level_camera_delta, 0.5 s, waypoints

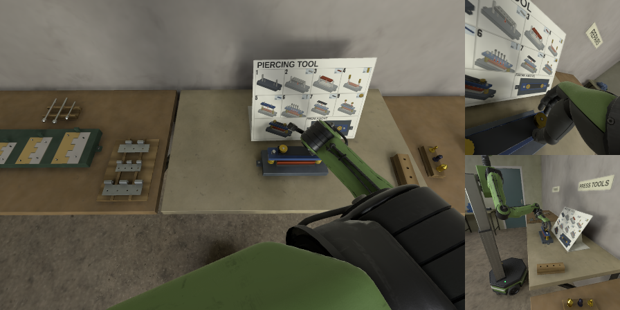R 302 641 413, 6 100 3, 74 -7 67, 39, tips 15 21 124, 24 74 125, 7 74 126, -10 40 66. Base. Camera 762, 0 86 51, 100 0 0

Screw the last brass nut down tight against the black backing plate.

R503502499500501500475t500506500i499492501m500488500r500500500 B500500500
